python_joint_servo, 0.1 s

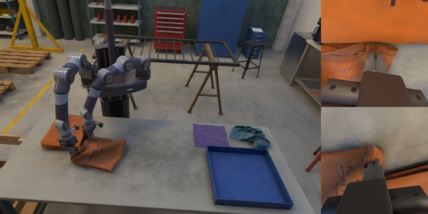R joints 30 44 39 76 12 20 -8, 417 -380 915, 5 5 -100, -54 -84 -7, 2. L joints -66 74 19 55 -1 32 -58, 257 -254 851, 0 0 -100, -82 57 0, 4. Torso joints 860. Base. Camera 1458 -247 1952, -75 32 -58, 36 93 5
right.servo_j([0.526, 0.771, 0.685, 1.331, 0.205, 0.345, -0.148])
right.gripper.move(0.002)
left.servo_j([-1.155, 1.285, 0.334, 0.960, -0.009, 0.560, -1.018])
left.gripper.move(0.004)
torso.move(0.860)
base.move(0.000, 0.000, 0.000)

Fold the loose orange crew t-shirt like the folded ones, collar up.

right.servo_j([0.513, 0.755, 0.692, 1.342, 0.241, 0.337, -0.152])
right.gripper.move(0.005)
left.servo_j([-1.149, 1.244, 0.347, 0.993, -0.008, 0.557, -1.034])
left.gripper.move(0.006)
